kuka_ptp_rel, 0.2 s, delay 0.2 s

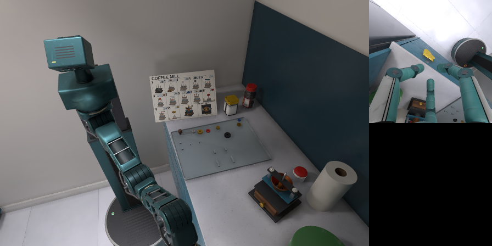R joints -15 78 49 -8 -88 -170, 701 146 248, 1 0 -100, -100 -3 -1, 33, tips 0 -25 152, 22 12 152, -22 13 152. Torso joints 646. Base. Camera 856 98 991, -69 25 -68, 37 93 -4

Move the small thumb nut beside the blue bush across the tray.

PTP_REL {A1 0.09, A2 0.26, A3 -0.94, A4 0.10, A5 0.62, A6 0.06}
GRIP(32.9)
SET_base({forward 4.4, left 0.2, turn_left 5.43})
